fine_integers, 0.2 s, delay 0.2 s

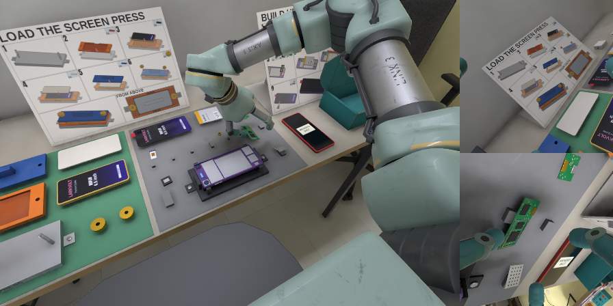R 498 -321 852, 0 -57 -82, 0 -82 57, 74, tips 0 -45 147, 39 23 146, -39 23 146. L 503 277 1047, 75 -66 -6, -66 -75 -1, 142, tips 0 82 147, 71 -41 147, -71 -41 147. Base. Head -27 49. Camera 94 -34 1288, 58 -30 -76, -45 -89 0
49821,-32082,85210,25309,-11,9,7427,0,-4482,14682,3901,2265,14642,-3934,2280,14640,50293,27695,104655,18607,-7130,17572,14210,0,8201,14657,7109,-4103,14653,-7108,-4105,14653,0,0,0,-4712,8550

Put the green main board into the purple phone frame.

49674,-33192,84085,25315,-4,11,7466,0,-4497,14683,3850,2194,14666,-3964,2276,14684,50318,27695,104642,18605,-7136,17577,14210,0,8201,14657,7109,-4103,14653,-7109,-4105,14652,-1,-17,1,-4708,8546
